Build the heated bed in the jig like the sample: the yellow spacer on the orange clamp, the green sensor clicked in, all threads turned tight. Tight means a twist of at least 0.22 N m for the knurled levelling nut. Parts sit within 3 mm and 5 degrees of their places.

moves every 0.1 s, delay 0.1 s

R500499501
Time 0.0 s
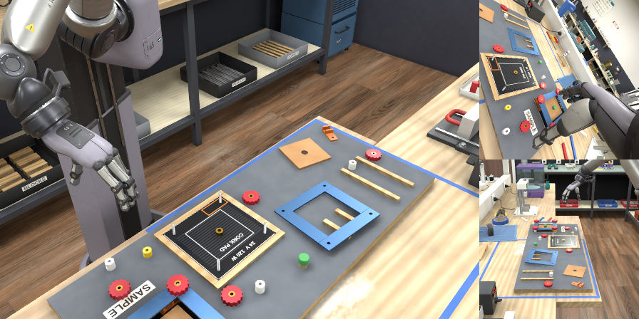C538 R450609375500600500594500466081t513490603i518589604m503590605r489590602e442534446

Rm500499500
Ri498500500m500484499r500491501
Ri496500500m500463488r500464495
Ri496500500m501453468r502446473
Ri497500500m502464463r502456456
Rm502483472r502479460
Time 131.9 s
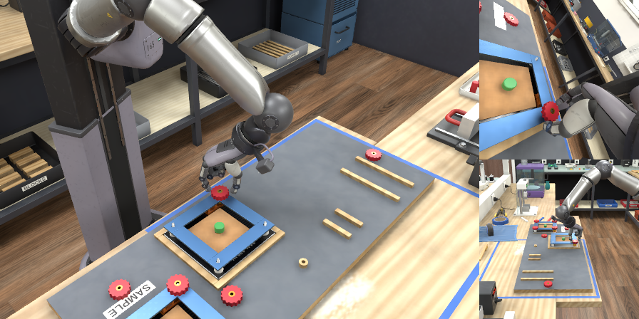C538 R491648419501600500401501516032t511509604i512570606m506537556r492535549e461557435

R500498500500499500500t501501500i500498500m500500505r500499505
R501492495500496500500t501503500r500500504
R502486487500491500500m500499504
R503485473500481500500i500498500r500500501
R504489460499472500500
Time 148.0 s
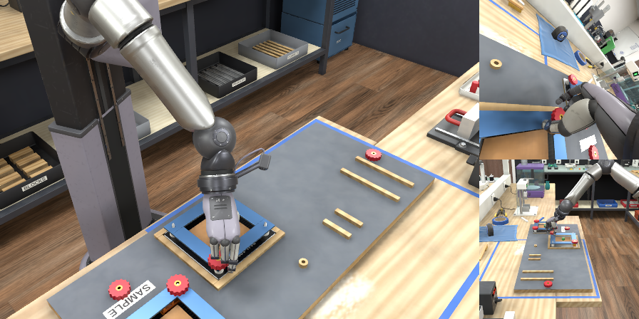C538 R496649377500600500511500401024t513514604i513565605m505537562r491534555e445553428

R501499509
R498499515500500501500
R479498512
R460498502
R462500483
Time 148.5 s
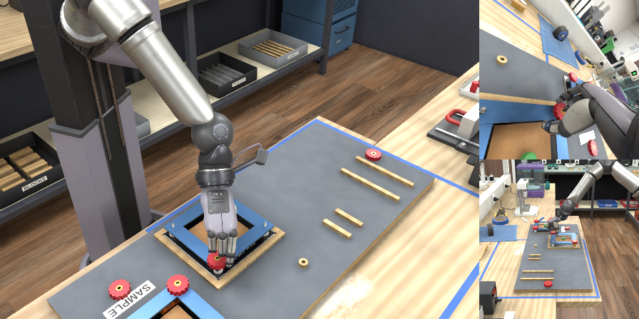C538 R492648380500600500512500401029t513514604i515573605m505537562r491534555e442550429

R478501472500501500500i498490500
R515498477i499492500
R542499493i500498500
R539500517
R520499531i500501500
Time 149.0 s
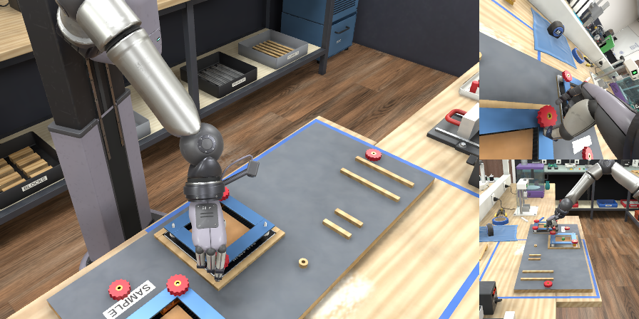C538 R495648374500600500511500401029t509509604i513564605m505537562r491534555e444554427

R482500525t505506500e495483511
R457499509t501502500
R460499486
R479500473i498491500
R517498477
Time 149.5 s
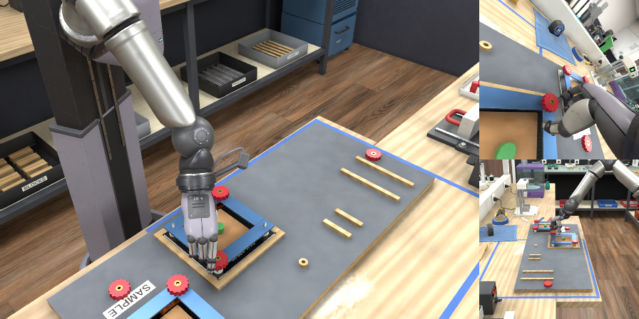C538 R486648374500600500511500401024t513514604i513565606m505537562r491534555e440550428

R543500493
R539500517i499500500
R519499531t508507501
R482500525
R457498509t501502500
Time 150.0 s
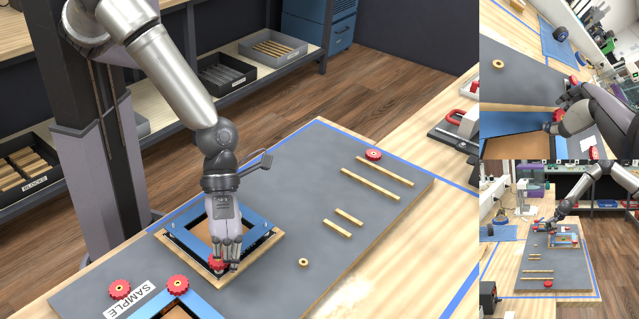C538 R495649380500600500511500401024t513514605i513565606m505537562r491534555e446551430

R461499486
R479501473i499491499
R517498477t500499500i500494499
R543499493i500498500
R539500517i499500500
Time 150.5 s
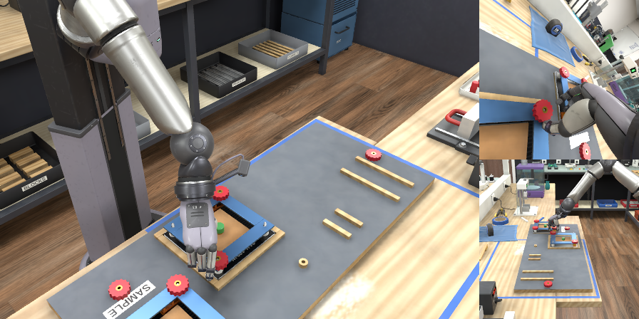C538 R491649373500600500510500401030t505508604i513564605m505537562r491534555e444553427

R519499531t508507500i500501500
R482500525t505506500
R457498509t501502500
R461499486
R476501471i497493500
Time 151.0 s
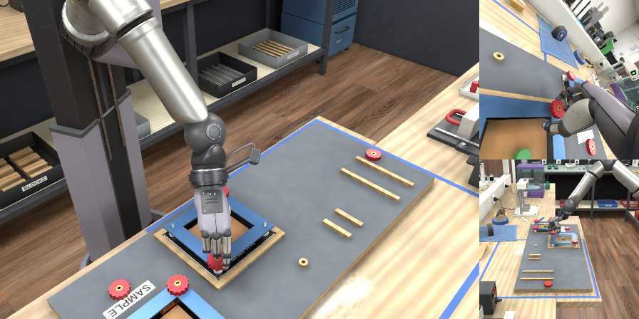C538 R488649378500600500511500401027t513514604i514571605m505537562r491534555e442549430

R515498477i498492500
R542499493i499498500
R539500517e526504508
R521499532t509505501
R484499526t508507501
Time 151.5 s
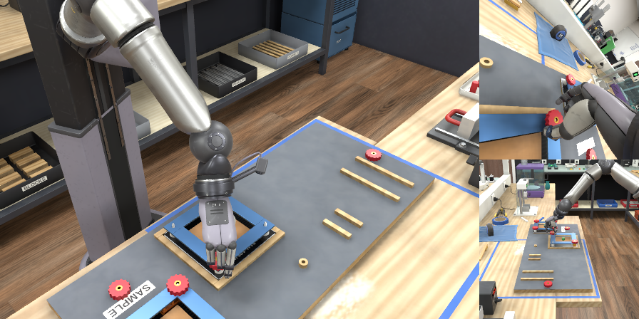C538 R497649379500600500511500401025t512513605i512565605m505537562r491534555e448552430

R458498509t502502500
R460499485
R474501470
R511499477i497491499
R540499492t499500500i499498500
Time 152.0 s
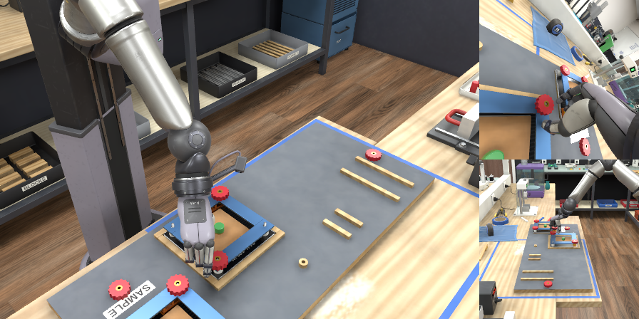C538 R487648373500600500511500401024t513514604i512565605m505537562r491534555e443551429

R531500508i500499500
R509499516t508504500
R493499513t513508501
R488499507
Rt501501500
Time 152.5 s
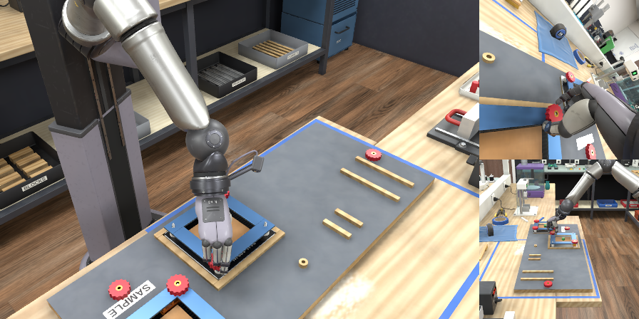C538 R492649376500600500511500401024t514514604i512564605m505537562r491534555e446550430

hold
Ri500501500
Ri500501500
Ri501500500
Rt499504500i500496500
Ri500495500
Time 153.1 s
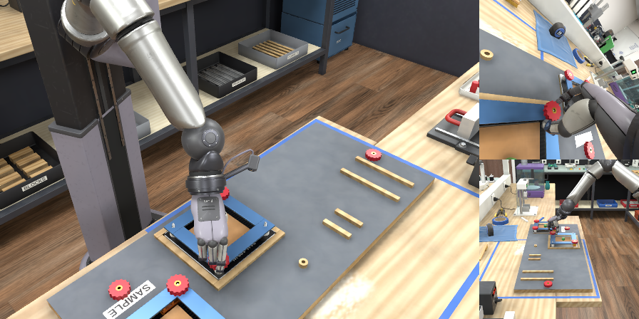C538 R491649376500600500511500401022t513516604i513564605m505537562r491534555e446550430

R501499500t500504500i500498500
Rt500504500i500501500
Ri500495499
Rt501515497i501483497m500500498r500500498
Rt502520494i502478494m501500497
Rt502520494r500500497
